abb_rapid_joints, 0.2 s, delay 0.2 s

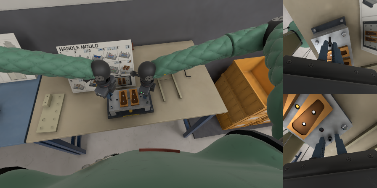R joints 74 41 -109 125 -119 74 -150, 519 -99 959, 0 0 -100, 87 -50 0, 28. L joints 82 41 -114 128 65 -72 151, 519 103 1001, 0 1 -100, 85 -52 0, 12. Torso joints 913. Base. Head -9 60. Camera 131 -10 1655, 49 -8 -87, -15 -99 0
T_ROB_R: MoveAbsJ [73.6,41.3,-109.4,125.3,-119.0,73.6,-149.9], vmax, fine, tool0;
T_ROB_R: g_MoveTo 27.6;
T_ROB_L: MoveAbsJ [81.7,40.9,-113.9,128.1,65.4,-72.0,151.0], vmax, fine, tool0;
T_ROB_L: g_MoveTo 11.9;
Set_torso [912.6];
Set_base [0.0,0.0,0.0];
Set_head [-8.8,59.6];

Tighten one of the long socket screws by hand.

T_ROB_L: MoveAbsJ [79.1,40.1,-115.1,125.7,62.5,-70.3,151.0], vmax, fine, tool0;
T_ROB_L: g_MoveTo 0.0;
